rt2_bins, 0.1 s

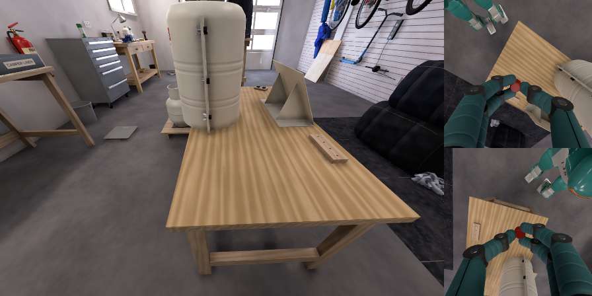R 360 -67 1203, 0 1 -100, -73 68 1, 4, tips 0 -11 145, 12 11 146, -12 8 146. L 473 180 1201, 0 -7 -100, 53 85 -6, 4, tips 0 10 144, 12 -11 146, -12 -10 146. Base. Head 26 38. Camera 184 38 1022, 71 35 -61, 44 -90 0

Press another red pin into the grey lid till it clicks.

0 128 128 128 128 128 128 255 128 128 128 128 128 128 128 128 128 128 128 128 128 128 128 255 128 128 128 128 128 128 128 128 128 120 142 126 128 128
